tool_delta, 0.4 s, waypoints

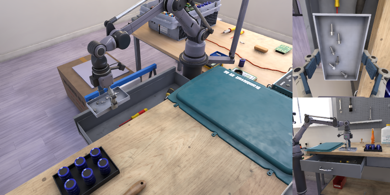R -183 587 656, 1 100 0, 61 0 -79, 89. Camera 803, -3 66 75, 100 4 0

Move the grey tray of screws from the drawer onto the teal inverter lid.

R620602479500500500497
